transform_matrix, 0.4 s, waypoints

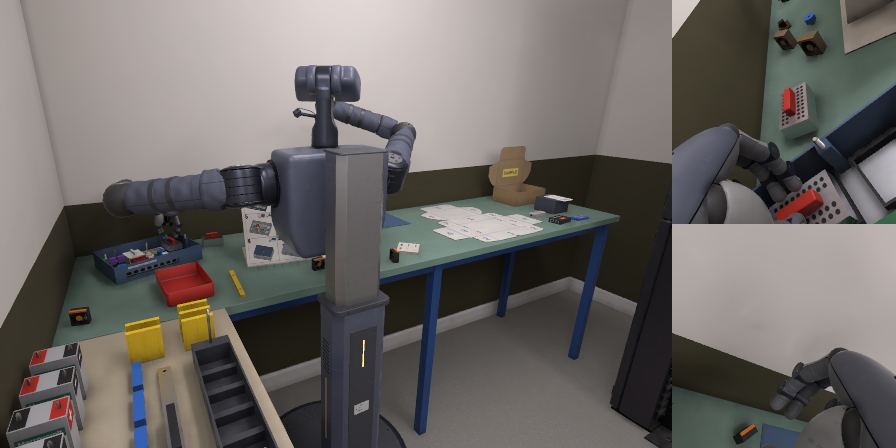R 545 -210 329, 0 0 -100, 95 -30 0, 29, tips 15 25 124, 24 69 125, 7 69 125, -10 40 66, -21 39 60. L 585 372 64, 2 -7 -100, -30 95 -7, 16, tips 15 -31 124, 25 -62 125, 7 -62 125, -10 -41 59, -21 -40 53. Base. Camera -887 467 547, 84 -45 -31, -47 -88 1
right matrix: 0.300 0.954 0.000 0.545 0.954 -0.300 0.005 -0.210 0.004 -0.002 -1.000 0.329; gripper: 0.029; thumb: 0.015 0.025 0.124; index: 0.024 0.069 0.125; middle: 0.007 0.069 0.125; ring: -0.010 0.040 0.066; little: -0.021 0.039 0.060
left matrix: -0.954 -0.300 0.023 0.585 -0.301 0.951 -0.067 0.372 -0.002 -0.070 -0.998 0.064; gripper: 0.016; thumb: 0.015 -0.031 0.124; index: 0.025 -0.062 0.125; middle: 0.007 -0.062 0.125; ring: -0.010 -0.041 0.059; little: -0.021 -0.040 0.053
base: 0.000 0.000 0.000

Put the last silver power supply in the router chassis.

right matrix: 0.301 0.953 -0.001 0.545 0.953 -0.301 0.004 -0.211 0.004 -0.002 -1.000 0.329; thumb: 0.016 0.025 0.124; ring: -0.010 0.041 0.066
left matrix: -0.815 -0.578 0.041 0.586 -0.579 0.807 -0.117 0.334 0.034 -0.119 -0.992 0.114; index: 0.024 -0.062 0.125; middle: 0.007 -0.061 0.125; ring: -0.010 -0.040 0.064; little: -0.021 -0.039 0.059
